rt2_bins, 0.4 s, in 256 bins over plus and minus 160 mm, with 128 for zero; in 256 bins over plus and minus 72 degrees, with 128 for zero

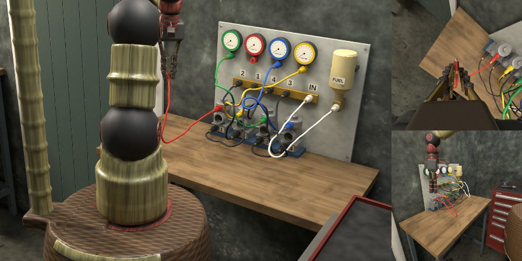R 680 70 251, 8 3 -100, 32 -95 0, 13. Base. Camera -915 -298 746, 91 15 -39, 18 -98 3

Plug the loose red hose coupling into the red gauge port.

0 105 58 176 128 128 96 255 128 128 128
